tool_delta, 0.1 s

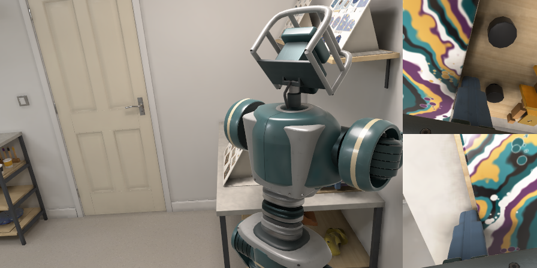R 521 732 1235, 0 100 0, 7 0 100, 0. L 540 732 1514, 35 94 -2, 6 0 100, 0. Base. Camera 770, -3 33 94, 99 11 0

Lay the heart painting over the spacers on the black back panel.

R500504500500500500501 L500496500500500500500 B500500500
